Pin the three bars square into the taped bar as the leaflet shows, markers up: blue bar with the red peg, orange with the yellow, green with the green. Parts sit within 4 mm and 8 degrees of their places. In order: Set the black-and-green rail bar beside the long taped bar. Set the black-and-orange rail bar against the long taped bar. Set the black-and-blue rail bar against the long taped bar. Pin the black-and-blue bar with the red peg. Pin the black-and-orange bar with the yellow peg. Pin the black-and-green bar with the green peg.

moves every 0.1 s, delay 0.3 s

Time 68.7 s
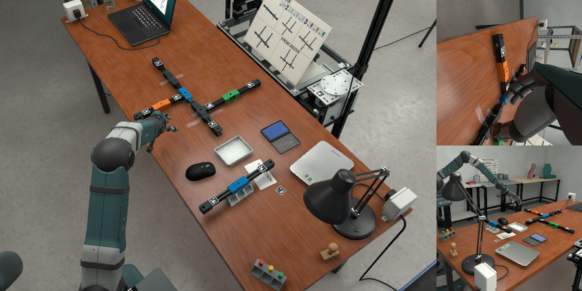C553 R453792487557573538440504580046t515517624i521577625m504577625e432695379

B428500496
B430500497
B433500497
B437500497
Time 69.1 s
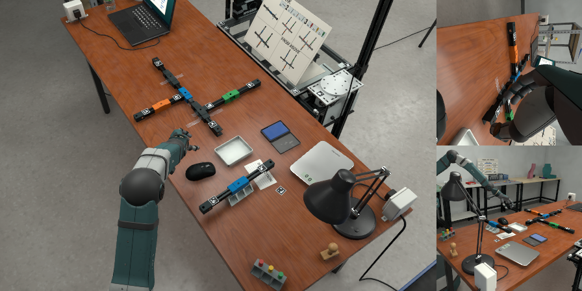C553 R475792464557573538441504581046t515517624i521577625m504577625e452695356

B442500497
B448500497
B454500497
B460500498
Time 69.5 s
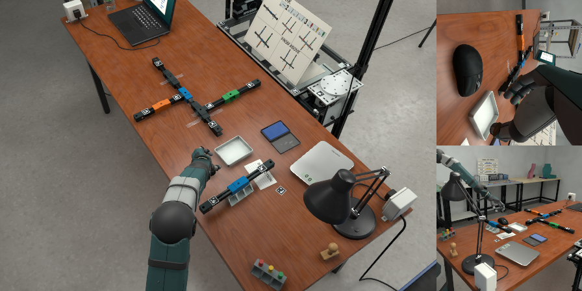C553 R494792442557573537442504581046t515517624i521577625m504577625e472695334

B469500499
B478500499
B486500499
hold
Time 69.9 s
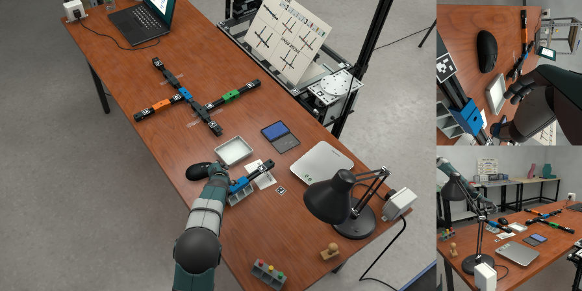C553 R508791427558573537442504582046t515517624i521577625m504577625e485695319

hold
hold
hold
hold
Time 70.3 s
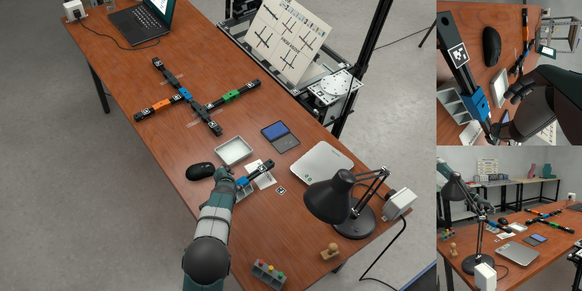C553 R512791423558573537443504582046t515517624i521577625m504577625e490695314

hold
R499501501
R495504504501498498500
R491507507501496497500
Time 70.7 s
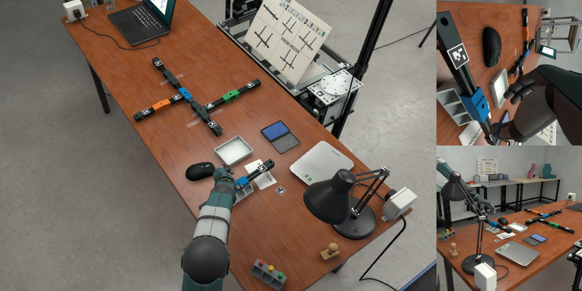C553 R511792424558573537443504582046t515517624i521577625m504577625e490695314

R493506506
hold
hold
hold
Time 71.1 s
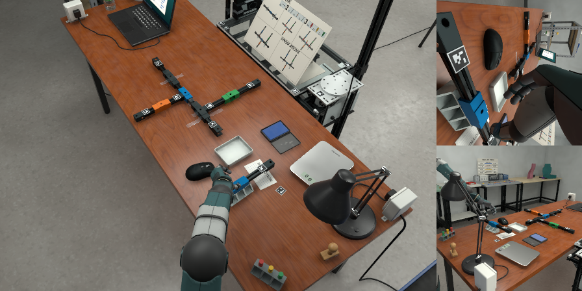C553 R509793426558571539440505580046t515517624i521577625m504577625e489696315

R500516500
R500532499501499499500
R500536500
R500529500t500503500i500497500m500497500
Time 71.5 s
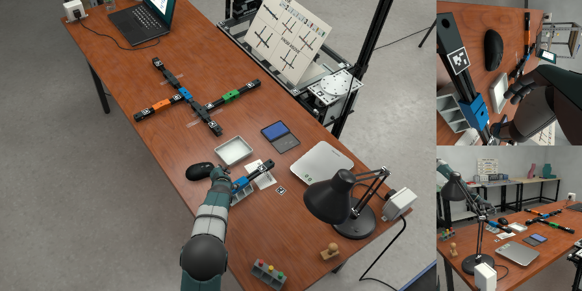C553 R509794426558571539440505580046t515517624i521577625m504577625e489697316

R500520499t500508499i499495499m500498500
R500513500t500503500i500497500m500497500
R500506500t500509499i500494500m500497500
Rt500499500i500501500m500501500
